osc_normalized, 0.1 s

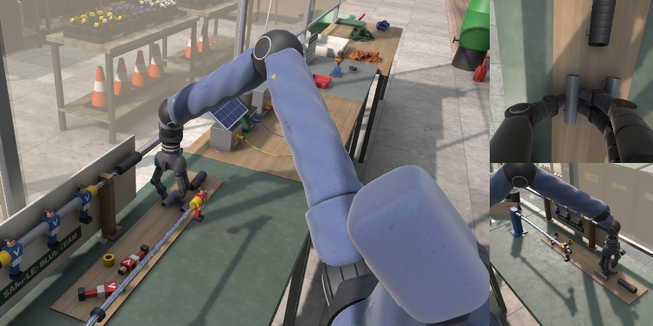R 559 -937 852, 0 1 -100, -96 28 1, 17, tips 0 -20 176, 15 20 178, -15 20 178. Base. Camera 309 392 1739, 0 -88 -48, -99 -6 10

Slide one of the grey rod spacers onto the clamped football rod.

[0.001, -0.002, 0.035, 0.000, 0.000, 0.000, 0.96, 0.000, 0.000, 0.000, 0.000, 0.000, 0.000, 0.000, 0.000, 0.000, 0.000, 0.000, 0.000]
